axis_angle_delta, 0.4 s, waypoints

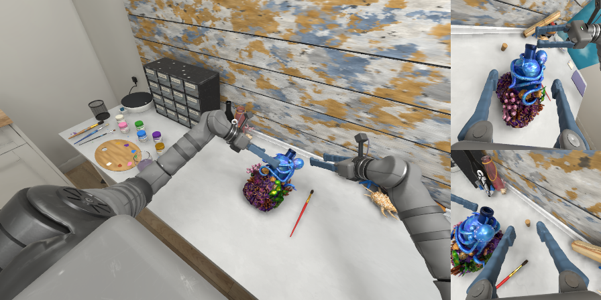R 703 23 900, 45 67 -59, 82 -57 -1, 50. L 592 194 908, 36 -74 -56, -62 -64 44, 124. Camera 88 46 1431, 59 41 -70, 57 -82 0

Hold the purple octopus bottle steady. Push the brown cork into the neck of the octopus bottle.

right position: 4.0 4.8 -6.7; rotation: -0.59 -0.67 -0.45 0.6
left position: 0.0 0.1 0.0; rotation: 0.50 0.05 0.86 0.1
